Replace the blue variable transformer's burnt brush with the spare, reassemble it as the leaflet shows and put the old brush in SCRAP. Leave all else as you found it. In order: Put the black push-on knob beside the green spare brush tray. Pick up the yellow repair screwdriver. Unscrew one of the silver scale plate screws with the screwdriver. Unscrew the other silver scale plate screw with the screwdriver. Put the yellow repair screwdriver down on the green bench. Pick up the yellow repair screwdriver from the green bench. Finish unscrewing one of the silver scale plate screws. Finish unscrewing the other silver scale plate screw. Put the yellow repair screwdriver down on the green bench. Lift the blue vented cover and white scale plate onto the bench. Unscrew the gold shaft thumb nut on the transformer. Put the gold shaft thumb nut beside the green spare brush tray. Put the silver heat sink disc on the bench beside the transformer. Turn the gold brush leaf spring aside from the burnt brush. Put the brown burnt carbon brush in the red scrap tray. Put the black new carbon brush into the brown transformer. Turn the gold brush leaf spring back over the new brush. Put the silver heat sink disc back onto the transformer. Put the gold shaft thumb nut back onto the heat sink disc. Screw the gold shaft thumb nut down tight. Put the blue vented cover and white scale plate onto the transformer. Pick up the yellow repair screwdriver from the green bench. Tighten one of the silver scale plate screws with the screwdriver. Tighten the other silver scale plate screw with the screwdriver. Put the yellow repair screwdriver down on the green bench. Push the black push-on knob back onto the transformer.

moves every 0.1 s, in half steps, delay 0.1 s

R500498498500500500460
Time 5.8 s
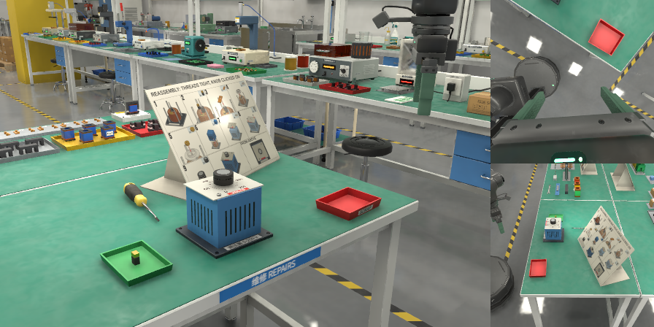C519 R582546464500600500526500597110e582477372

R493504493500502500460
R482512487500506500460
R460522473500514500460
R437536460500522500478
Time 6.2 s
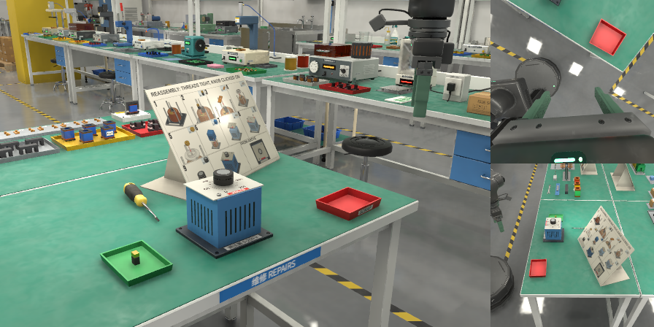C519 R580548463500600500529500596076e582477371

R423546449500528500500
R417552447500532500500
R414552444502532500500
R414554444500532500500
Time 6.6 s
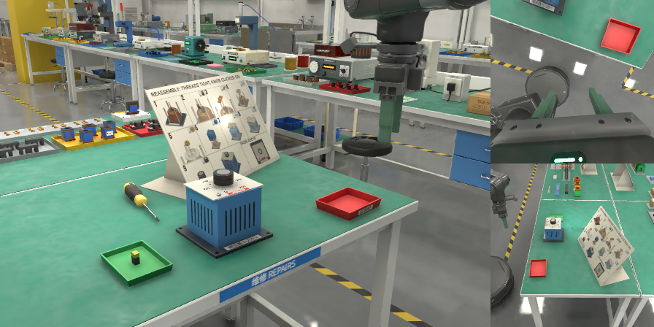C519 R563558452501600500549500587065e579476365

R416552444500532502500
R415552446500532502500
R425546450500528502500
R436538458500524500500
